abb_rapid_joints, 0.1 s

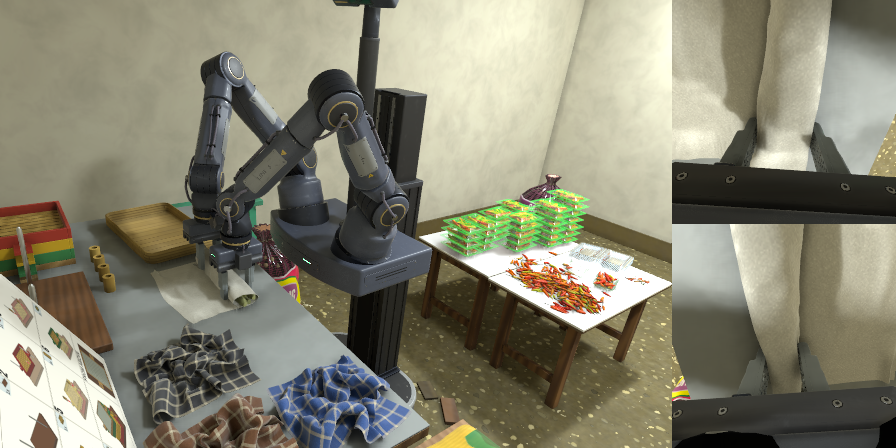R joints -19 44 9 106 -37 45 -37, 424 -40 803, 1 0 -100, 100 3 1, 29. L joints -8 38 9 113 -39 41 -41, 418 108 796, 0 0 -100, -100 -3 0, 52. Torso joints 445. Base. Camera 836 997 1390, -57 -72 -39, -80 59 7
T_ROB_R: MoveAbsJ [-18.6,44.2,8.7,106.1,-36.5,44.5,-36.9], vmax, fine, tool0;
T_ROB_R: g_MoveTo 28.6;
T_ROB_L: MoveAbsJ [-7.8,38.3,8.6,113.0,-39.1,40.7,-40.8], vmax, fine, tool0;
T_ROB_L: g_MoveTo 51.9;
Set_torso [445.3];
Set_base [0.0,0.0,0.0];

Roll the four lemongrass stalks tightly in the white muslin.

T_ROB_R: MoveAbsJ [-18.6,45.0,8.5,106.1,-36.6,44.3,-36.7], vmax, fine, tool0;
T_ROB_R: g_MoveTo 24.3;
T_ROB_L: MoveAbsJ [-7.7,38.3,8.6,112.9,-39.1,40.8,-40.9], vmax, fine, tool0;
Set_base [0.1,0.0,0.0];
